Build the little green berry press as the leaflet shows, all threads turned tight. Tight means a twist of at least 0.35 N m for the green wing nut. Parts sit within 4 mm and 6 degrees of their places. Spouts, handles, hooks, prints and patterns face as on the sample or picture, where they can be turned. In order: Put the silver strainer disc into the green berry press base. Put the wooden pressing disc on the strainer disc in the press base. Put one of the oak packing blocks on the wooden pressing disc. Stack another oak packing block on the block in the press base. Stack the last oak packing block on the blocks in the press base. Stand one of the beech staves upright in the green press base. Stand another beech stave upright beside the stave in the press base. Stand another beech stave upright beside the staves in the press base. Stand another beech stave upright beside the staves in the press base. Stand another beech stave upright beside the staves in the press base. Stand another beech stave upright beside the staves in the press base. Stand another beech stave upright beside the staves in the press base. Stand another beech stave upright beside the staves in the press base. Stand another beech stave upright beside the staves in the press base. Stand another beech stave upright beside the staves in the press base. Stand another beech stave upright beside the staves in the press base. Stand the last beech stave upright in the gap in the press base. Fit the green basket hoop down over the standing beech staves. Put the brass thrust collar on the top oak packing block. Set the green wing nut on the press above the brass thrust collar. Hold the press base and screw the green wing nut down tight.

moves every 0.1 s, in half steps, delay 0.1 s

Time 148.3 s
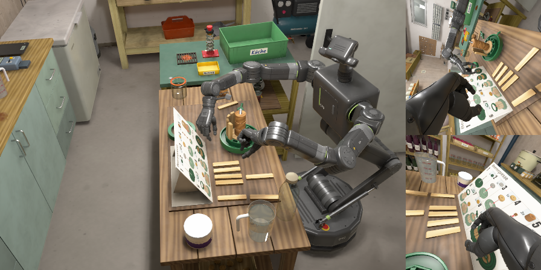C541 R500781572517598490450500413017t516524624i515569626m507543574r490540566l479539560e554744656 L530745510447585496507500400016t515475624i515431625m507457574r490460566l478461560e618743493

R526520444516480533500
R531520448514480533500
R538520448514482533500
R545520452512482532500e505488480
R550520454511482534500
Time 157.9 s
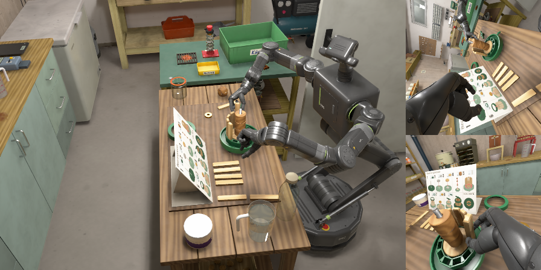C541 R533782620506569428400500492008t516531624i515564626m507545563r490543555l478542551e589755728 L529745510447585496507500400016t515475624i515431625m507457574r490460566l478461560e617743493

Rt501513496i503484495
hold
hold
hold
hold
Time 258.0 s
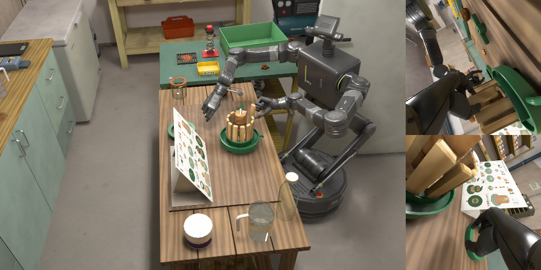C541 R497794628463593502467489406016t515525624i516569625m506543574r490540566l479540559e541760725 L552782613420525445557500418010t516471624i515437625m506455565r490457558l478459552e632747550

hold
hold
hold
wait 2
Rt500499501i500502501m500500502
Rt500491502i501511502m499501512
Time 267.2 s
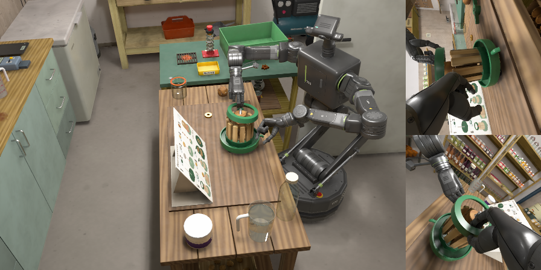C541 R535768618500599484500484401006t515536623i524558625m506557623r490543556l478542551e540752721 L558788574441563450565500424017t515476625i515431625m507457574r490460566l478461559e665739537

hold
hold
Rt505519493i497487495m499493497
hold
hold
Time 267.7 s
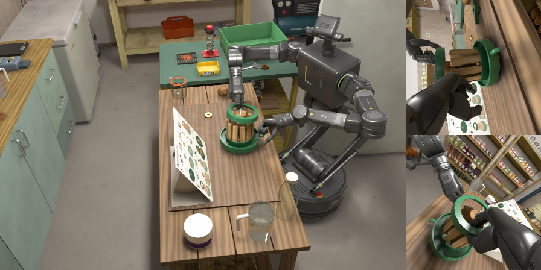C541 R535768618500599484500484401006t515536623i524558625m506557623r490543556l478542551e540752721 L558788574441564450565500424017t515476625i515431625m507457574r490460566l478461559e665739537

hold
hold
R501496504 L501496503
hold
hold
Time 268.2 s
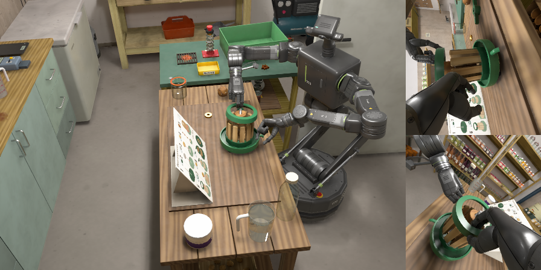C541 R535768619500599484500484401006t515536623i523558625m505557623r490543556l478542551e540752722 L558788574441564450565500424017t515476625i515431625m507457574r490460566l478461559e665739537

L501498503
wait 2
R499498502501500498500
R499500502501500496500
R497506501506500494500
R497510501510500491500
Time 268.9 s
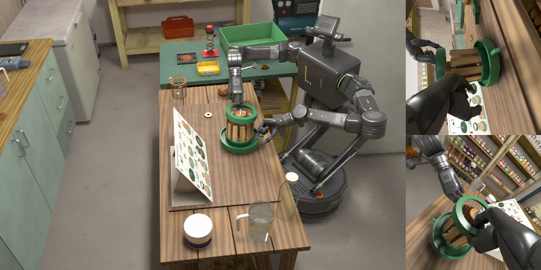C541 R535768619501599486500486401006t515536623i523558625m505557623r490543556l478542551e540752721 L558788574441564450565500424017t515476625i515431625m507457574r490460566l478461559e665739537

R497512501512500491500
R497510501511500493500t503519493i498486495
R500508500512500496500
R501504498513500498500
R503500497513500500500
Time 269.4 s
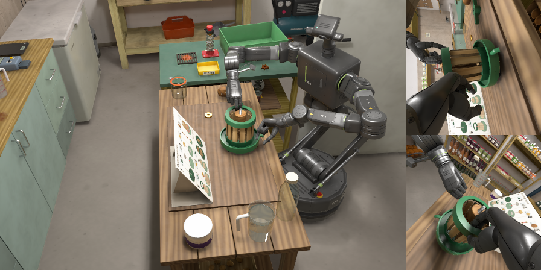C541 R534772619508600496499496400006t515536623i523558625m505556623r490543556l478542551e540752717 L558788574441564450565500424017t515476625i515431625m507457574r490460566l478461559e665739537

R503498497510500501500
R502498501506500500500
hold
Rm500495498
hold
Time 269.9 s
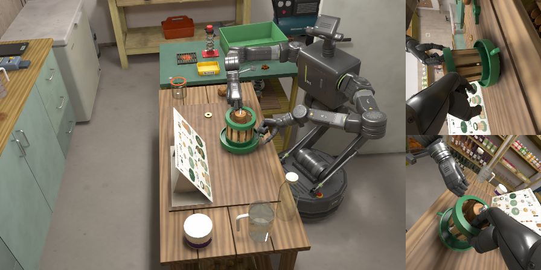C541 R534772619508600505499505400006t515536623i523558625m505556623r490543556l478542551e540749713 L558788574441564450565500424017t515476625i515431625m507457574r490460566l478461559e665739537

hold
R502500501t501510497i499493498m500497499
R501502503496500501500t500499500i500499500m500499500
R501502503489500500500i500501500m500501500
R500504506485500501500t501499500i500502500
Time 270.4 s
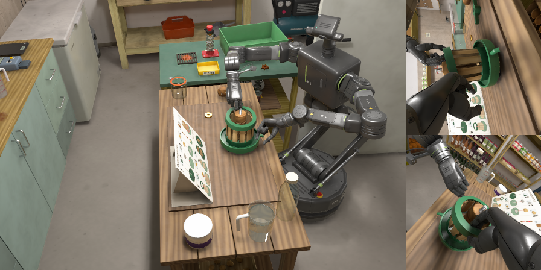C541 R534772619508600503499503400009t514534624i523558625m506557624r490543556l478542551e540750714 L558788574441564450565500424017t515476625i515431625m507457574r490460566l478461559e665739537

R502506505481500500500t501500500i500503500m500503500
R502508505480500501500t501499500i500503500m500503500
R502510505478500503500t501493500i500510500m500510500r500498503l500499501
R504510506477500505500t501491500i501511500m500512501r500497504l501497503e504524542
R505512504475500504500t500492500i501512500m501513502r500498506l501498505
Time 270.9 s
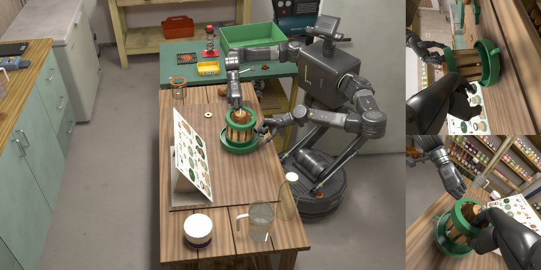C541 R534773619506599489499489401015t515530624i523561625m506560623r490542557l478541552e540755720 L558788575441564450565500424017t515476625i515431625m507457574r490460566l478461559e665739537

R506512502476500506500t500497500i501503500m501511503l500499503
R506510502476502506500t500500501i500499501m501505502l500500502
R506504502479502505500m500500501r500500502l500500502
R504502501484500503500i500498500r500500502
R504502501490500503500t500501500m500496500r500500502
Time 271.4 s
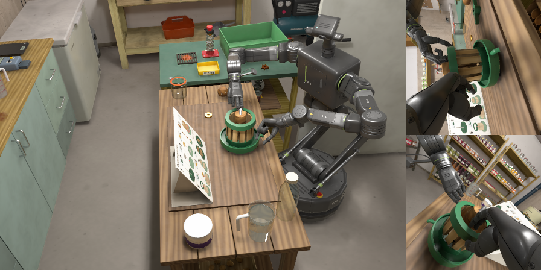C541 R535775618501595469499469405033t515524625i524570626m506573626r490540563l478539556e542761729 L558788575441564450565500424017t515476625i515431625m507457574r490460566l478461559e665739537

R501500503495500502500r500500502l501500502
Rr500500502
hold
R502498501l500500501
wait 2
R502494501 L507498511503500497500t500505499i500495500
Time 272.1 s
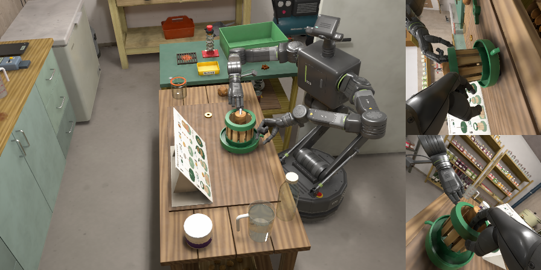C541 R535776618500594465500465406029t515525625i524569625m506569626r490540566l479539560e543763731 L558788574441564450565500424017t515476625i515431625m507457574r490460566l478461559e665739537

R502486501 L515498524507498492500t500508499i500492500
R501476503 L527500548514498486500t500507500
R502468507 L535502568518498479500
R501462515 L540504584522496474500
R497460527 L540504595525496471500e459470513
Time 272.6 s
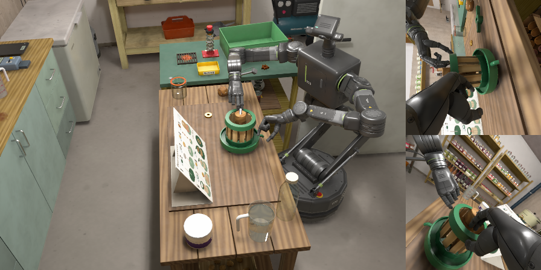C541 R535771619500594465500465406029t515525625i524569625m506569626r490540566l479539560e542761731 L564789585450575456566500425028t515483624i515423625m507457574r490460566l478461559e661736539

R488474540503500499500 L535506604527496471500e446470519
R476492549506500500500 L528508607526494473500
R460520552511500500500 L518510610523494476500
R450540552513500500500 L508510609520494480500
R443554552515500499500 L495512611517494481500
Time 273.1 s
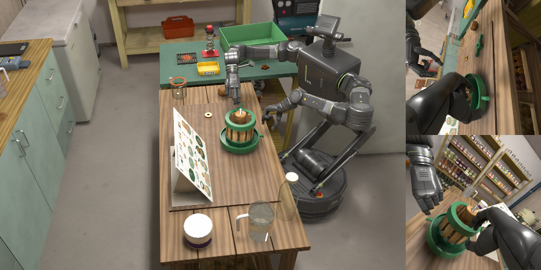C541 R530769628500595468500468405029t515525625i524569625m506569626r490540566l479539560e543759737 L572792608469590470569500428029t515483625i515423625m507457574r490460566l478461559e649731543

R443556552517500500500 L483512608516494485500e402500554
R444558550517500500500 L470512608512496489500e400502566
R441558551516500502500 L462512606508496494500e404506572
R441558551516500502500 L451512601505494498500
R441558551516500502500 L442510596502494501500
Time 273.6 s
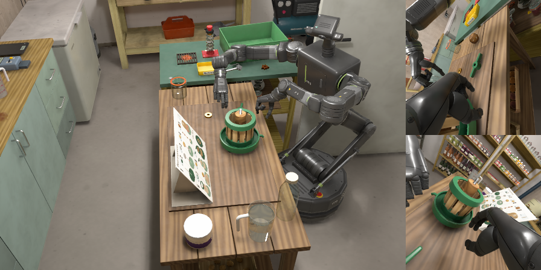C541 R516783641500598481500481402029t515525625i524569625m506569626r490540566l479539560e545762741 L567796636481596480572500431029t515483625i515423625m507457574r490460566l478461559e625732558

R442560549517500500500 L433512587497496503500
R443556548516500502500 L426510582496496505500e430512596
R449552543515500501500e496502492 L426510576494496506500e442512592
R456544540513500500500 L432508565493496508500e450538582
R467528528510500501500 L447504547495498509500e465554557
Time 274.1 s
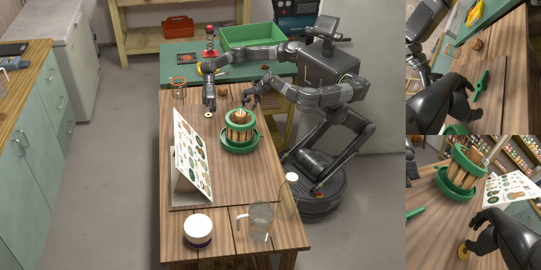C541 R501799655501600495500495400029t515525625i524569625m506569626r490540566l479539560e545764740 L550799658482596477575499434029t515483625i515423625m507457574r490460566l478461559e606735581

R481520517 L465504526495498507500e480552533
R494506506504500501500 L484498509e492528516
hold
hold
hold
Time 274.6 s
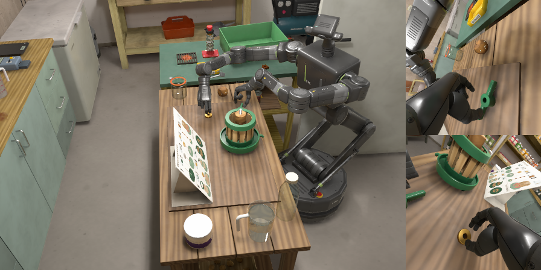C541 R496804659500600500500500400029t515525625i524569625m506569626r490540566l479539560e545764739 L541800665478594474576500436029t515483625i515423625m507457574r490460566l478461559e601744589

hold
hold
hold
R503496497 L503498497
hold
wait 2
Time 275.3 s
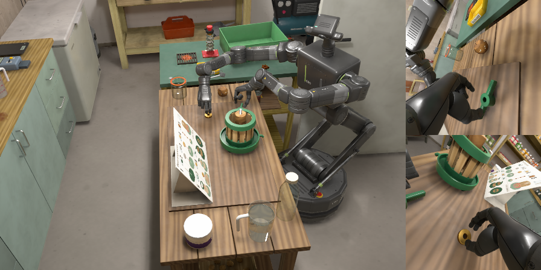C541 R496804659500600500500500400029t515525625i524569625m506569626r490540566l479539560e545764739 L542800665478594474576500435029t515483625i515423625m507457574r490460566l478461559e601744589

R503502499t500497500i500503501m500502500
R503508499t500492500i500508501m500508500
R503518499t500489500i500511500m500511500
R503526499
R503530499
R503526499
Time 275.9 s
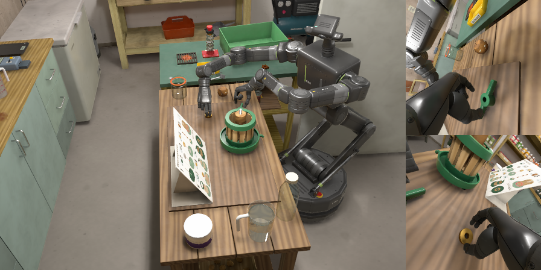C541 R496807659500600500500500400049t515515625i524579626m506579626r490540566l479539560e545765739 L542800665478594474576500436029t515483625i515423625m507457574r490460566l478461559e601744589

R502518501
R502510501
R503504499
hold
hold
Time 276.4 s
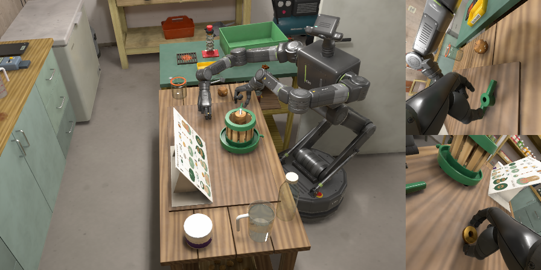C541 R496812659500600500500500400052t515514625i524580625m506580626r490540566l479539560e546768739 L542800665478594474576500436029t515483625i515423625m507457574r490460566l478461559e601744589

Rm500501500
hold
hold
Rm500501500
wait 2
Rt500505500i500495500m500495500
hold
Rt500505500i500495500
Rt500505500i500495500m500495500
R502498501i500495500m500495500
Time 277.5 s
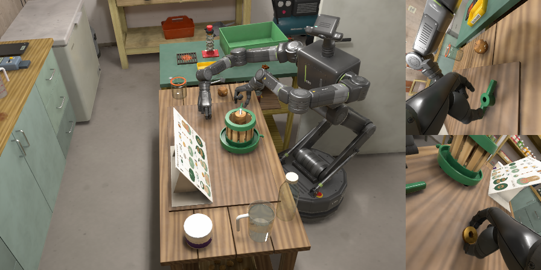C541 R496812659500600500500500400044t515517625i524576625m506575625r490540566l479539560e546768738 L542800665478594474576500436029t515483625i515423625m507457574r490460566l478461559e601744589

Rt500504500i500495500m500495500
Rt500501500i500495500m500499500
Rt500504499i500499499m500499499
Rt500510498i499497499m500496499r500500498l500500498
Rt501514497i499496499m500494498r500500497l501500497
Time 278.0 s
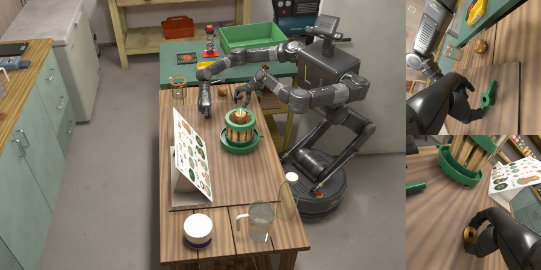C541 R496812659500600500500500400038t515518625i524571626m506572625r490540566l479539560e546768738 L542800665478594474576500436029t515483625i515423625m507457574r490460566l478461559e601744589

R503494499t500511498m500496499
R503486499i500495499m500495499r500500497l501501497
R507470492r500500497
R514452484t501510498i499494499l500500498 L503496499
R524436468t501511498m500494498r500500497l500500498
